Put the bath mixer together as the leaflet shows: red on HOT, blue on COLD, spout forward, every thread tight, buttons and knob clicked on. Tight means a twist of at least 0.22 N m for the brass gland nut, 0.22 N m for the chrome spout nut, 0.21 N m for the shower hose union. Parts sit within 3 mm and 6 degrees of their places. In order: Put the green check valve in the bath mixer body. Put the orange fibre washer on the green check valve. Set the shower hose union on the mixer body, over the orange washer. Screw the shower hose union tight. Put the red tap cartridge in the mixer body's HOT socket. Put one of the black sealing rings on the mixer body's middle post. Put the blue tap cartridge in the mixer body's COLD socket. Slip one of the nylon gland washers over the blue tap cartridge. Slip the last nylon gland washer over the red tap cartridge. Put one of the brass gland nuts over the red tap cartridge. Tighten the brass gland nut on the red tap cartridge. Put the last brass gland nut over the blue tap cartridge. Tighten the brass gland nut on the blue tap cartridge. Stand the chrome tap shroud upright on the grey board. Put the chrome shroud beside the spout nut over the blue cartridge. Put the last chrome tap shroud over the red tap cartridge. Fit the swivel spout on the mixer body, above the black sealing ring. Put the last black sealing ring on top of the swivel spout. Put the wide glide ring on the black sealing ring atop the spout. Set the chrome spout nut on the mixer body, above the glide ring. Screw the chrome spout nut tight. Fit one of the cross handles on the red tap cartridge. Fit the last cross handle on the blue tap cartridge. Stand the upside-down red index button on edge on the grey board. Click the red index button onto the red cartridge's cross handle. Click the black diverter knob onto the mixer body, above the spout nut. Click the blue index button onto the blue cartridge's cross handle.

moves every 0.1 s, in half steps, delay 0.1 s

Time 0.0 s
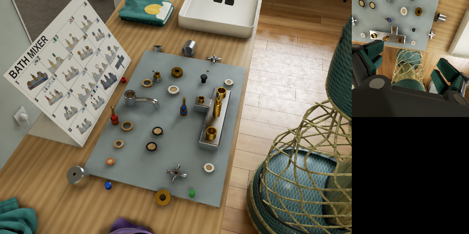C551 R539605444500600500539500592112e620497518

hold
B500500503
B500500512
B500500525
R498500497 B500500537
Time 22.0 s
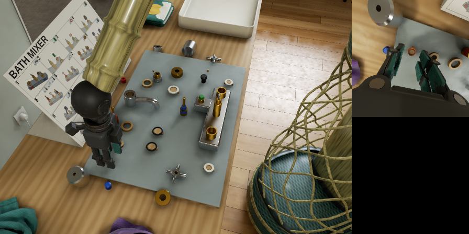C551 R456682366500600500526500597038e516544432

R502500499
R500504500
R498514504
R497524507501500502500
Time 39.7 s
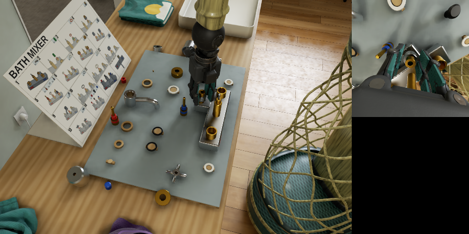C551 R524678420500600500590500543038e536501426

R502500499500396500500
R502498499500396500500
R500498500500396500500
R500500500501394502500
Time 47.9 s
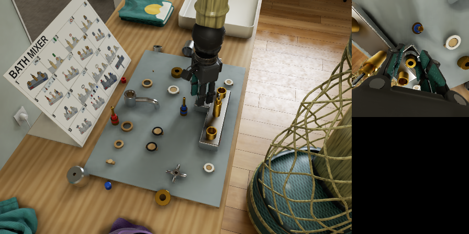C551 R524678420500600500456500590038e534501429

R500498500502392499500
R501500502500396500500
R501502502500396500500
R500500500500396500500
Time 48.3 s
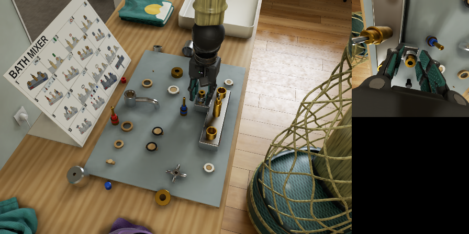C551 R524678420500600500404500528038e530502440

R499498498500398500500
R500500500500400500500
R502500499500400500500
R502500499500400500500
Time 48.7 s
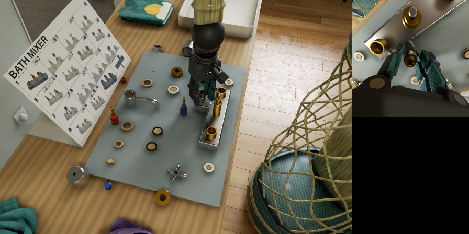C551 R524678420500600500413500451038e526505452

R500500500500400500500e492508529
R500500500500400500500
R500500500500398500500e494506520
R502498499500400500500
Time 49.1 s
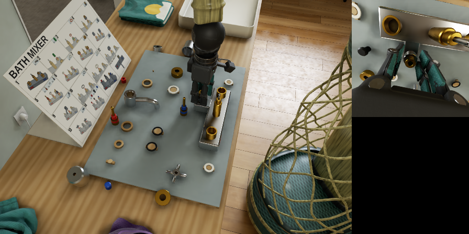C551 R524678420500600500471500404038e524506458

R502498499500420500500e497504514
R500500500500452500462
R500500500500478500500
R500500500500490500500
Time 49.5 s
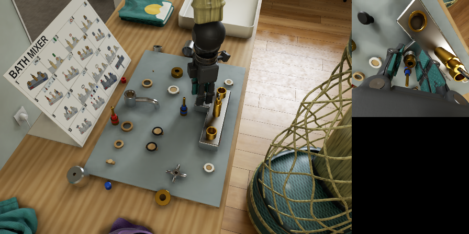C551 R524678420500600500528500404037e523507460

hold
hold
R500500500500542500500
R500500500500586500500e502496492
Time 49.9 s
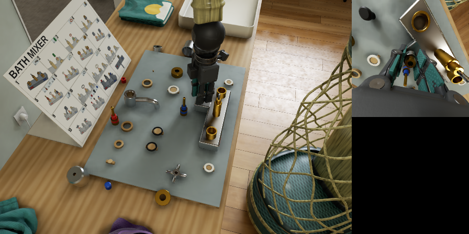C551 R524678420500600500533500405027e523507460

R500500500500602500500
R500498500500604500500e505494485
R500498500500602500500
R500498500500602500500e506492480
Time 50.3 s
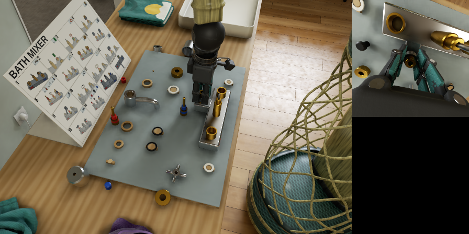C551 R524678420500600500463500407027e524506458

R500498500500604500500e507492477
R500498500500604500500e510490468
R500498500500602500500e513488461
R500498500500602500500e517488452
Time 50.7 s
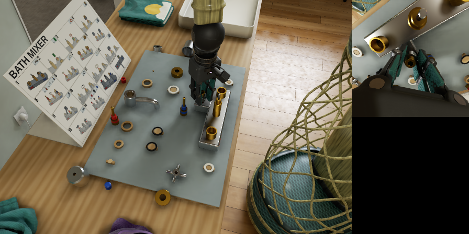C551 R524678420500600500408500460027e526505452

R500498500501602502500e520488442
R500498500501606502500
R500498500500608500500
R500498500500606500500
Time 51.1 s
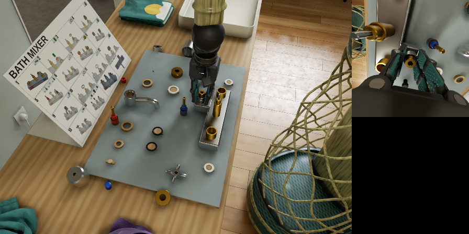C551 R524678420500600500407500537027e530502440

R500498500501606502500
R500498500500608500500
R502498499500608500500
R500498500500606500500
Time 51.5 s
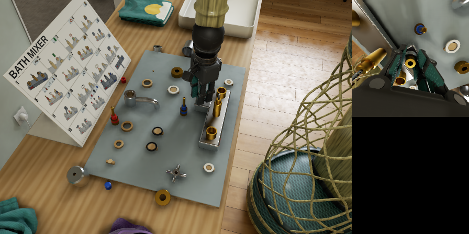C551 R524678420500600499464501593027e534501430

R500498500500606500500
R500498500500606500500
R502498499500606500500
R502498499500606500500
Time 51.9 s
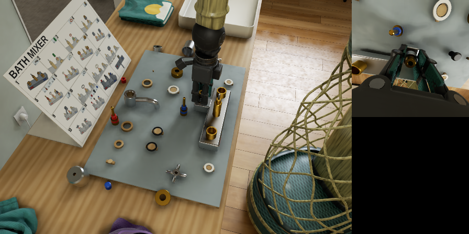C551 R524679420500600500544500590027e535501427

R502498499500606500500
R502498499500606500500
R502498499500606500500
R502498499500606500500
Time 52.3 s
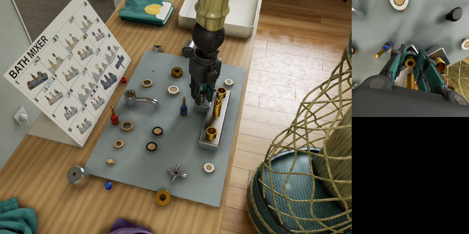C551 R524679420500600500596500529027e536501425

R502498499500606500500
R502498499498606501500
R502498499498582501500
R502498499500540500500
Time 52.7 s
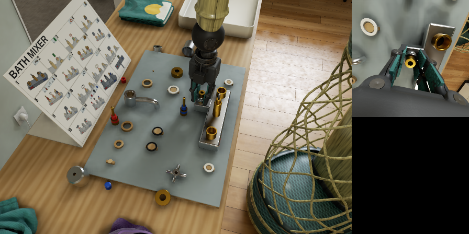C551 R524679420500600500587500450027e537501423

hold
hold
R502496499500498500511
hold
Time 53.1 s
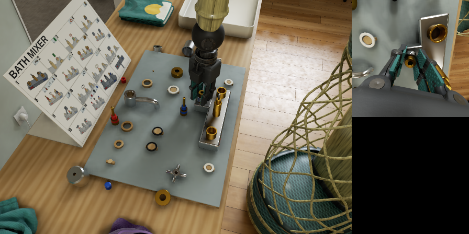C551 R524679420500600500576500435027e537501423

hold
hold
R498500501500490500500
R498500501500452500500
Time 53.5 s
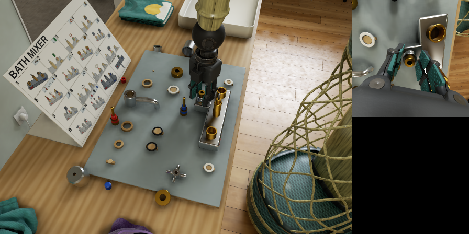C551 R524678420500600500576500435038e537501423

R500500500500412500500
R502500499500394500500
R502500499500392500500
R500500500500392500500
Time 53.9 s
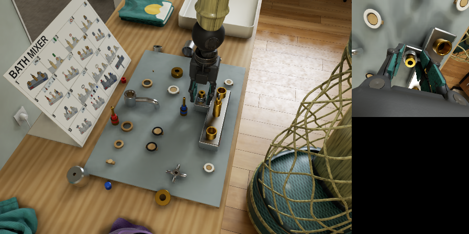C551 R524678420500600500599500486038e536501424

R500500500500392500500
R500500500500392500500
R500500500500394500500
R500500500500392500500
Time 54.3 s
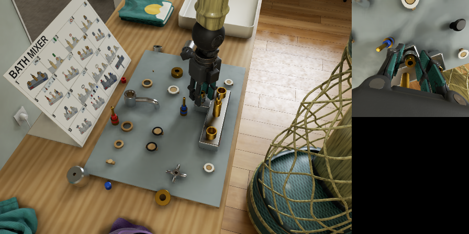C551 R524678420500600500577500564038e536501426

R502500499502392499500
R502500499501392502500
R500498500500392500500
R500498500500392500500
